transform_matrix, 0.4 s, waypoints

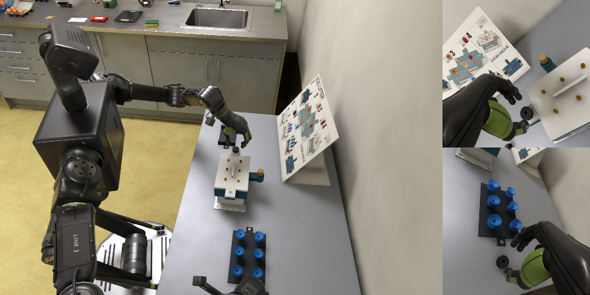R 446 -477 59, 0 0 -100, 73 69 0, 38, tips 15 20 124, 24 74 125, 6 74 125, -10 40 66, -21 39 60. L 519 55 152, 0 1 -100, -96 29 0, 37, tips 15 -21 125, 24 -73 125, 6 -72 125, -10 -40 66, -21 -39 60. Base. Camera 329 -750 938, 11 70 -70, 99 -15 1
right matrix: -0.686 0.727 -0.002 0.446 0.727 0.686 0.001 -0.477 0.003 -0.001 -1.000 0.059; gripper: 0.038; thumb: 0.015 0.020 0.124; index: 0.024 0.074 0.125; middle: 0.006 0.074 0.125; ring: -0.010 0.040 0.066; little: -0.021 0.039 0.060
left matrix: -0.285 -0.958 0.000 0.519 -0.958 0.285 0.006 0.055 -0.006 0.001 -1.000 0.152; gripper: 0.037; thumb: 0.015 -0.021 0.125; index: 0.024 -0.073 0.125; middle: 0.006 -0.072 0.125; ring: -0.010 -0.040 0.066; little: -0.021 -0.039 0.060
base: 0.000 0.000 0.000

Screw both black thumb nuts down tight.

right matrix: -0.686 0.728 -0.003 0.444 0.728 0.686 0.002 -0.478 0.003 0.000 -1.000 0.034; gripper: 0.036; thumb: 0.015 0.022 0.124; index: 0.024 0.071 0.125; middle: 0.006 0.071 0.125; ring: -0.010 0.040 0.065
left index: 0.024 -0.073 0.126; middle: 0.006 -0.073 0.126; little: -0.021 -0.038 0.060
